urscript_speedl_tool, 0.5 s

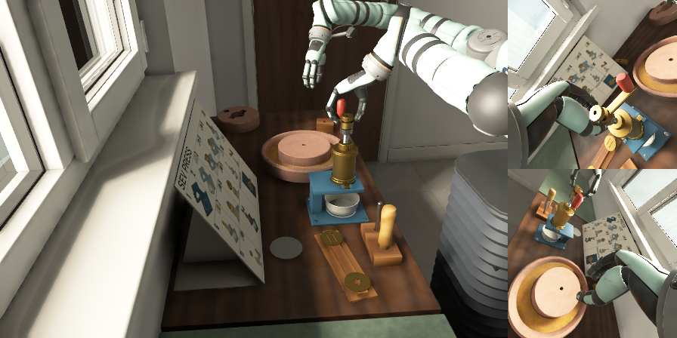R 155 410 1153, 0 100 0, -55 0 -84, 35, tips 13 16 105, 17 63 106, 3 63 105. L 191 394 862, 1 100 0, 100 -1 -10, 31, tips 13 -18 104, 18 -61 106, 3 -62 106. Base. Camera 661, -3 52 86, 100 5 0

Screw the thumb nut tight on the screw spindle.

speedl(in_tool([0.000, -0.001, 0.000, 0.00, 0.00, 0.00]), a=5) # right
rq_move(146) # right
set_thumb([0.000, 0.000, 0.000]) # right
set_index([0.000, 0.000, 0.000]) # right
set_middle([0.000, 0.000, 0.000]) # right
speedl(in_tool([0.001, 0.000, 0.000, 0.02, 0.00, -1.72]), a=5) # left
rq_move(193) # left
set_thumb([0.000, -0.010, 0.000]) # left
set_index([0.000, 0.013, 0.000]) # left
set_middle([0.000, 0.013, 0.000]) # left
set_base([0.000, 0.000, 0.000])
